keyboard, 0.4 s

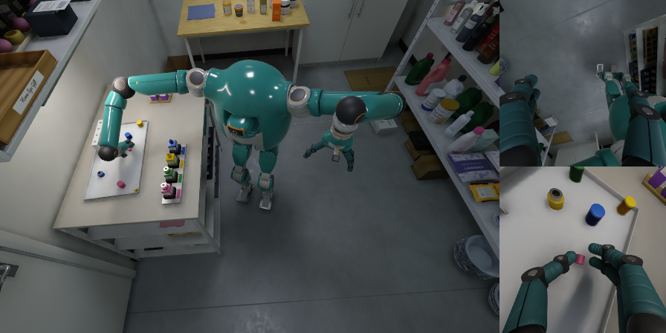R -713 986 744, -18 72 67, 76 -33 56, 17, tips 0 -18 145, 12 16 147, -12 17 146. L 234 680 432, 0 100 0, -95 0 32, 126, tips 0 75 145, 12 -74 147, -12 -74 147. Base. Camera 1874, -4 85 52, 100 5 0

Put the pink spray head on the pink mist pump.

R> d1 r1 s2 i15 q1 j6
